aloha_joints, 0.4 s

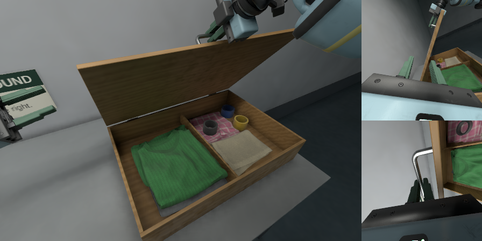R joints 120 28 -72 83 76 -70 -62, 642 -83 490, 67 38 -64, -56 -31 -77, 10. L joints 78 91 -69 117 22 30 -154, 472 314 395, 60 -79 10, -59 -53 -61, 42. Torso joints 474. Base. Head 0 40. Camera 152 0 605, 77 0 -64, 0 -100 0
[1.363, 1.593, -1.199, 2.042, 0.391, 0.521, -2.684, 0.38, 2.090, 0.488, -1.253, 1.448, 1.318, -1.229, -1.075, 0.09, 0.474, 0.000, 0.000, 0.000, 0.001, 0.698]

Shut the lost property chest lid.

[1.363, 1.594, -1.200, 2.044, 0.393, 0.520, -2.686, 0.38, 2.077, 0.536, -1.256, 1.536, 1.298, -1.228, -1.053, 0.07, 0.475, 0.000, 0.000, 0.000, 0.001, 0.701]
